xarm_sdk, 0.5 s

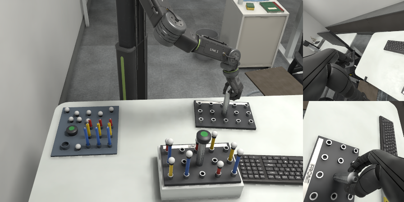R 515 -225 127, -35 2 -94, 93 -6 -35, 23, tips 11 21 104, 20 56 105, 5 57 105, -9 34 48, -18 34 44. L 565 -68 613, 0 0 -100, -100 0 0, 81, tips 13 10 103, 18 -89 104, 3 -90 105, -11 -90 102, -24 -88 86. Base. Camera 677 -1301 957, -35 68 -64, 89 46 1
right.set_servo_cartesian([515.0, -225.5, 127.1, -159.5, -0.1, 86.4])
right.set_gripper_position(243)
right.move_thumb(11.4, 20.6, 104.3)
right.move_index(20.2, 55.6, 105.3)
right.move_middle(5.2, 56.8, 105.2)
right.move_ring(-8.7, 33.9, 48.4)
right.move_little(-17.9, 33.7, 43.6)
left.set_servo_cartesian([564.8, -68.2, 612.8, 179.8, 0.2, -90.0])
left.set_gripper_position(850)
left.move_thumb(12.6, 10.3, 103.3)
left.move_index(17.8, -89.1, 104.2)
left.move_middle(3.3, -89.5, 105.2)
left.move_ring(-10.6, -90.1, 102.1)
left.move_little(-23.6, -87.9, 85.7)
base.move(0.0, 0.0, 0.0)

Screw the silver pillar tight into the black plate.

right.set_servo_cartesian([515.9, -226.7, 127.6, -160.2, 0.2, 26.5])
right.set_gripper_position(223)
right.move_thumb(11.0, 20.4, 104.3)
right.move_index(20.1, 55.3, 105.2)
right.move_middle(5.1, 56.8, 105.3)
right.move_ring(-8.5, 34.9, 47.6)
right.move_little(-17.7, 34.2, 43.1)
left.set_servo_cartesian([565.0, -67.6, 612.9, 179.8, 0.2, -90.0])
base.move(0.0, 0.1, 0.0)
